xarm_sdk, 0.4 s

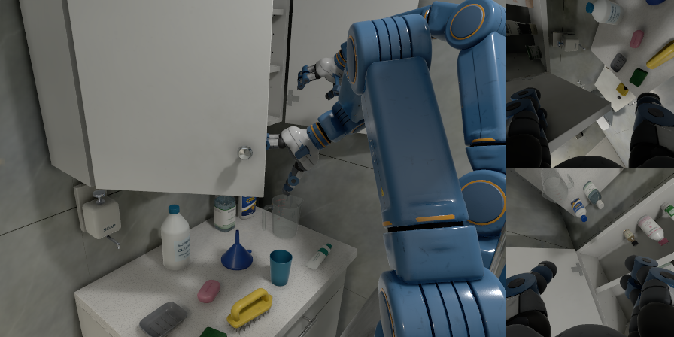R 570 -479 1488, 69 -13 -71, 56 72 41, 84, tips 0 -54 117, 15 53 118, -15 53 118. L 471 -121 1363, 66 42 -63, -53 -34 -78, 115, tips 0 72 116, 15 -71 117, -16 -71 117. Camera 6 542 1704, 57 -72 -40, -78 -63 3
right.set_servo_cartesian([570.0, -479.4, 1487.5, 150.4, 34.9, 124.3])
right.set_gripper_position(622)
right.move_thumb(0.0, -53.6, 116.5)
right.move_index(15.3, 52.9, 117.9)
right.move_middle(-15.3, 52.9, 117.9)
left.set_servo_cartesian([471.0, -121.1, 1363.4, -129.0, -0.3, -57.2])
left.set_gripper_position(850)
left.move_thumb(0.0, 71.8, 115.7)
left.move_index(15.2, -70.6, 117.3)
left.move_middle(-15.9, -70.6, 117.3)

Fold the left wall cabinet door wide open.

right.set_servo_cartesian([624.7, -402.3, 1505.4, 127.2, 14.1, 98.6])
right.set_gripper_position(537)
right.move_thumb(0.0, -51.2, 116.2)
right.move_index(15.3, 49.2, 117.5)
right.move_middle(-15.3, 49.2, 117.5)
left.set_servo_cartesian([411.0, -20.7, 1373.4, -138.6, 0.0, -51.9])
left.move_thumb(0.0, 72.0, 115.6)
left.move_middle(-14.9, -70.6, 117.3)
